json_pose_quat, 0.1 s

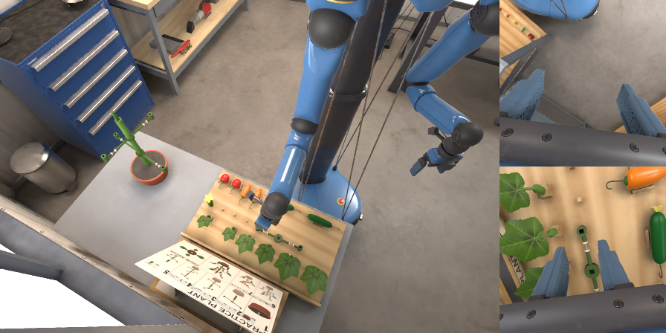R 369 -409 132, -11 -17 -98, -82 57 -1, 39. L 274 216 244, 0 0 -100, 0 100 0, 94. Base. Camera 703 -471 1158, -49 3 -87, 10 100 -2
{"right": {"position": [0.369, -0.409, 0.132], "rotation": [0.087, 0.459, -0.883, 0.049], "gripper": 0.039}, "left": {"position": [0.274, 0.216, 0.244], "rotation": [0.001, 0.000, 1.000, 0.001], "gripper": 0.094}, "base": [0.000, 0.000, 0.000]}

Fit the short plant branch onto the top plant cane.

{"right": {"position": [0.393, -0.373, 0.102], "rotation": [0.071, 0.472, -0.878, 0.040]}, "left": {"position": [0.275, 0.216, 0.244]}}
